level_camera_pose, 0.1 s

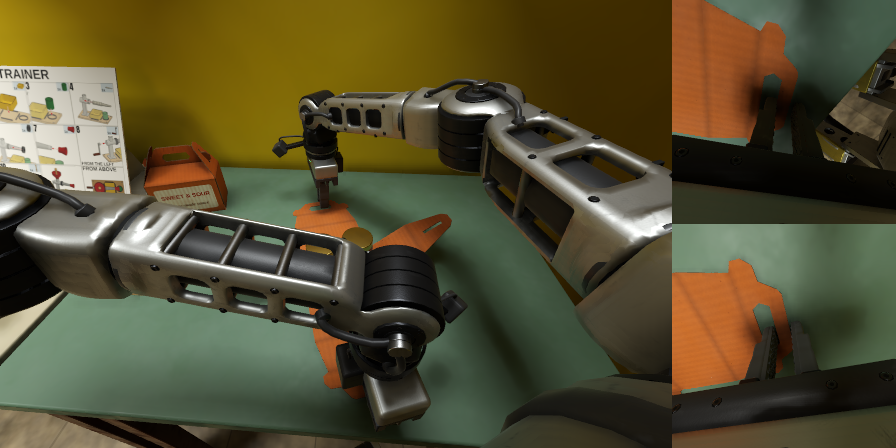R -31 385 517, 0 100 0, -24 0 97, 17. L 47 385 116, 0 100 0, 23 0 -97, 18. Base. Head -24 42. Camera 1197, 0 67 75, 100 0 0
R492596379500600500476500597017 L512596279500600500523500403018 B500500500 E500500

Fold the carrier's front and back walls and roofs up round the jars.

R492596379500600500476500597014 L511596279500600500523500403015
